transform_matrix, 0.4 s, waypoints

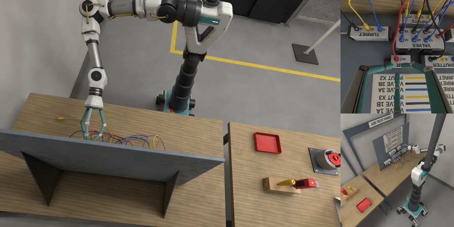R 657 -474 1086, 93 4 -37, 14 87 46, 25, tips 0 -19 199, 17 9 199, -16 10 200. Base. Camera 907 -192 1964, -45 7 -89, -10 99 13
matrix: -0.346 0.145 0.927 0.657 0.483 0.874 0.043 -0.474 -0.804 0.463 -0.372 1.086; gripper: 0.025; thumb: 0.000 -0.019 0.199; index: 0.017 0.009 0.199; middle: -0.016 0.010 0.200
base: 0.000 0.000 0.000

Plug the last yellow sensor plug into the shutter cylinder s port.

matrix: -0.434 0.393 0.811 0.622 0.558 0.824 -0.101 -0.501 -0.708 0.408 -0.577 1.095; gripper: 0.026
